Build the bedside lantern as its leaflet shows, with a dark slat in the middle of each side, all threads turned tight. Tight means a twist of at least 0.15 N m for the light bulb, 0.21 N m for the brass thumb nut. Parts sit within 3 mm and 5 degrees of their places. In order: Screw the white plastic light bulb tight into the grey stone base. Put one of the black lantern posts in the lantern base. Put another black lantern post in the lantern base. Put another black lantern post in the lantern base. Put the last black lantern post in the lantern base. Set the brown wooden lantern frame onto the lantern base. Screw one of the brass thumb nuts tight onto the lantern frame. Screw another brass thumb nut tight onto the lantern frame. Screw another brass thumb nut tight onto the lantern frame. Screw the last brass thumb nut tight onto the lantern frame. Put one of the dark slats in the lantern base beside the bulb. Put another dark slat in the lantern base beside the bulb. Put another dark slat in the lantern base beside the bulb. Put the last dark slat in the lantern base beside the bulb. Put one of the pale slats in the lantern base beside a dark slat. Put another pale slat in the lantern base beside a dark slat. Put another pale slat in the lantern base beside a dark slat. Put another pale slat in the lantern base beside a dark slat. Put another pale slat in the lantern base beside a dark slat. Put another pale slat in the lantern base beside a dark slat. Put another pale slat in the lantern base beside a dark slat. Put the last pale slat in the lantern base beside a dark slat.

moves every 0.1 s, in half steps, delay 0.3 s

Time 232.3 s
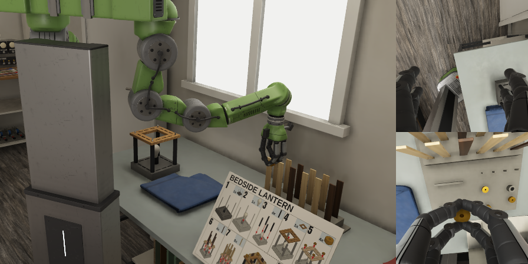C520 R566642590501600499564499423000t519497646i518504646m482503646r482497646e495593565 L353617699500600500587500549126t518574647i518426647m482426647r482574647e366581628

R426500611501460502500
R420498606501458502500
R413496601501458502500
R408498595503460500500
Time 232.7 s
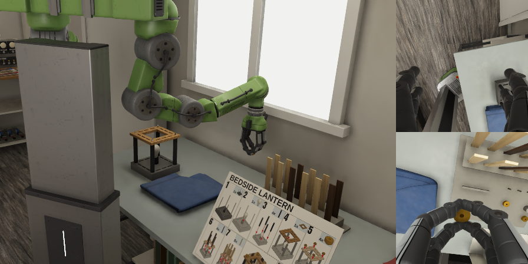C520 R553642612501600499581499442000t519497646i518504646m482503646r482497646e490592570 L354617699500600500587500549126t518574647i518426647m482426647r482574647e366581628

R401500587503460500500
R396500581501458502500
R389498574501458502500
R383498566501458502500
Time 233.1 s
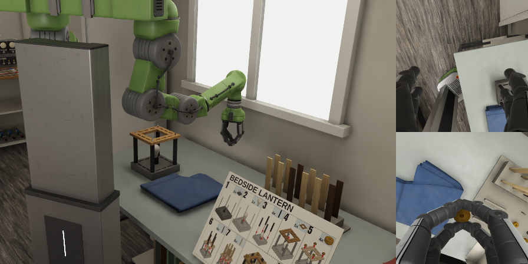C520 R534641634501600499595499469000t519497646i518504646m482503646r482497646e485591575 L353617699500600500587500549126t518574647i518426647m482426647r482574647e366581628

R379498556501458502500
R377498547501458502500
R371498534501458502500
R369498523500458503500
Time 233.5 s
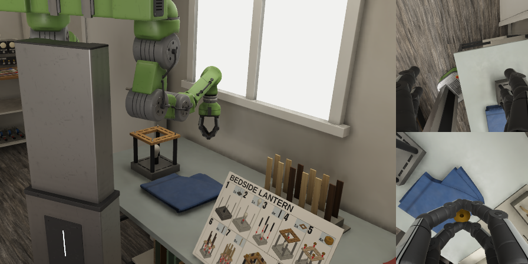C520 R510641650501600499600499500000t519497646i518504646m482503646r482497646e479591580 L353617699500600500587500549126t518574647i518426647m482426647r482574647e366581628

R367500508500458503500
R368500497501460502500
R376498490501462502500
R389500487500464503500
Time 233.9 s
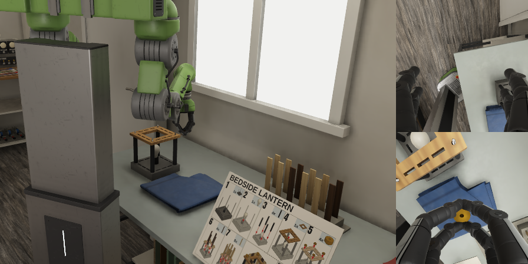C520 R482641657501600499595499531000t519497646i518504646m482503646r482497646e471591582 L353617699500600500587500549126t518574647i518426647m482426647r482574647e366581628

R426514490500476503500
R464526494500488503500
R487520498
hold
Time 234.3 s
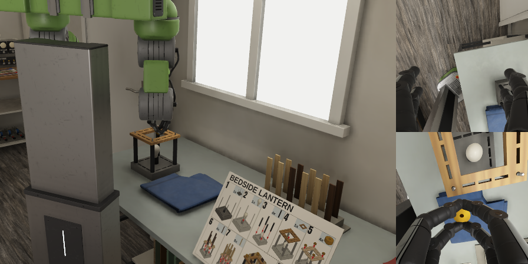C520 R457641655501600500583499555000t519497646i518504646m482503646r482497646e465591580 L353617699501600500587500549126t518574647i518426647m482426647r482574647e366581628

hold
hold
hold
hold
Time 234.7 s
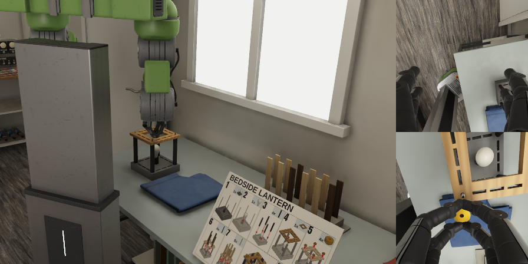C520 R454645655500600500582500558000t519497646i518504646m482503646r482497646e463593579 L353617699501600500587500549126t518574647i518426647m482426647r482574647e366581628

R502500496
R505500496
hold
hold
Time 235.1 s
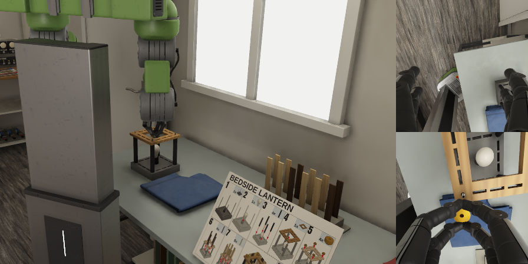C520 R454645655500600500582500558000t519497646i518504646m482503646r482497646e464593579 L353617699501600500587500549126t518574647i518426647m482426647r482574647e366581628

hold
R494502508e496512514
R487504519e494512524
R487504522e494504526
R490506519e496498520
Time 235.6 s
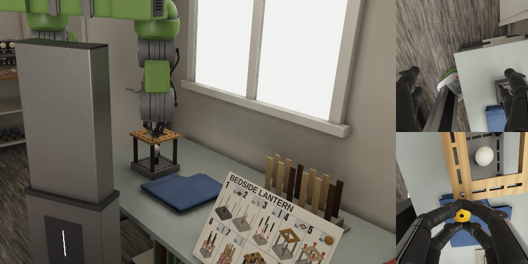C520 R454645655500600500582500558000t519497646i518504646m482503646r482497646e464593579 L353617699501600500587500549126t518574647i518426647m482426647r482574647e366581628

R495510510
R500508500
R502504496
hold
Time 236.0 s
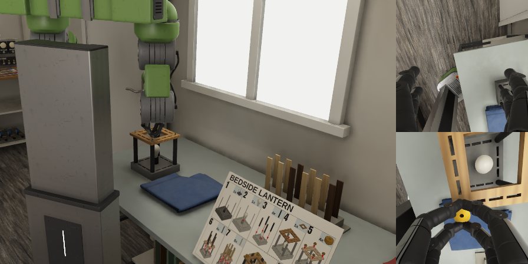C520 R452647660500600499582500558000t519497646i518504646m482503646r482497646e462594584 L353617699501600500587500549126t518574647i518426647m482426647r482574647e366582628

hold
hold
R502502499
R502504499
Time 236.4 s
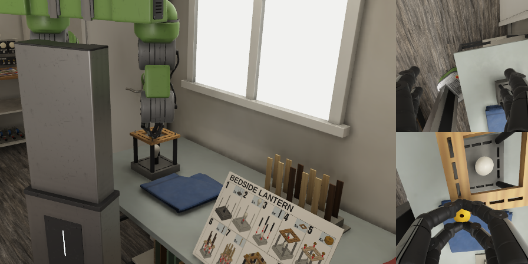C520 R451648660500600500582500558000t519497646i518504646m482503646r482497646e462595584 L353617699501600500587500549126t518574647i518426647m482426647r482574647e366582628

R503504497
R503506497
hold
hold
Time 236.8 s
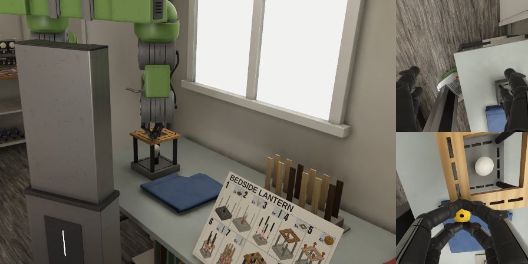C520 R451648660500600500582500558000t519497646i518504646m482503646r482497646e462595584 L353617699501600500587500549126t518574647i518426647m482426647r482574647e366582628

hold
hold
hold
hold
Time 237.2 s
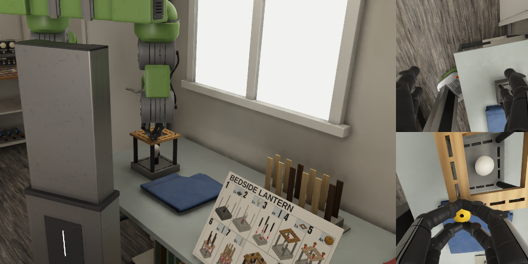C520 R452649660500600500582500558000t519497646i518504646m482503646r482497646e462595584 L353617699501600500587500549126t518574647i518426647m482426647r482574647e366582628

hold
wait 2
R502502499
R502504499
R500504497502508499500
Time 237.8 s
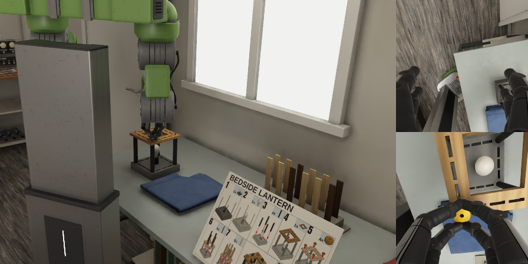C520 R452649660500600500582500558000t519497646i518504646m482503646r482497646e462595584 L353617699501600500587500549126t518574647i518426647m482426647r482574647e366582628

R500502497502546499500
R502500499500586500500
R502498499501606502500
R502498499501610502500
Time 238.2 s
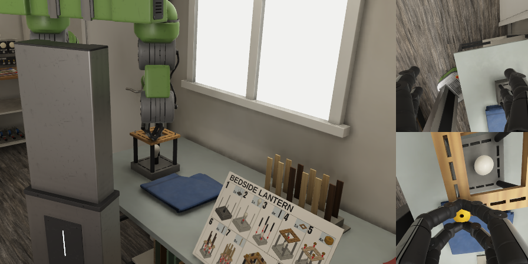C520 R451650660500600500589500545000t519497646i518503646m482503646r482498646e462597584 L353617699501600500587500549126t518574647i518426647m482426647r482574647e366582628

R503498500500610500500r500514494
R503498500500610500500r500512494
R503498500502610499500r500513494
R503498500500610500500
